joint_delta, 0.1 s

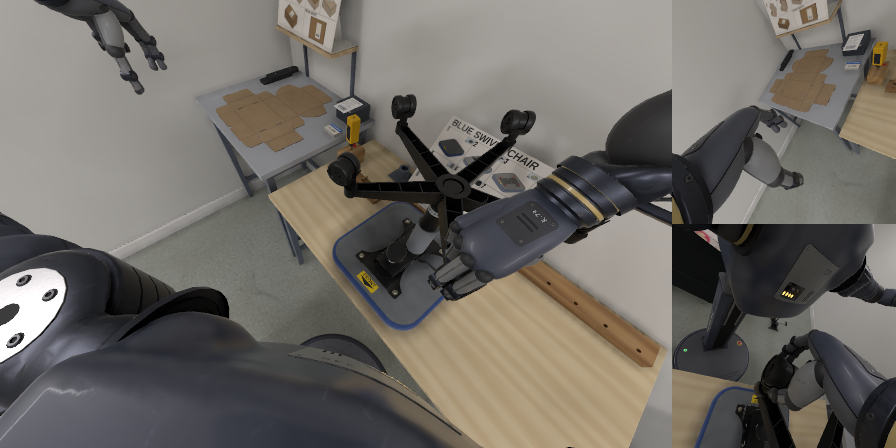R joints 84 49 -64 130 129 -82 -50, 277 -101 426, 2 5 -100, -70 72 2, 46, tips 14 13 124, 23 75 125, 6 75 124, -10 43 56, -22 41 51. L joints 90 90 -53 105 77 -96 34, 426 528 532, 0 0 -100, -91 -42 0, 78, tips 15 0 124, 24 -93 126, 6 -93 125, -10 -40 66, -21 -39 59. Torso joints 730. Base. Head 21 57. Camera 112 25 729, 51 20 -83, 36 -93 0

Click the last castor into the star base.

R487501490498487499489485t505549482i498477494m500477493r500500500l500500500 L502492502494496494499501t500501500i500500500m500500500r500500500l500500500 T498 B500500500 E499500
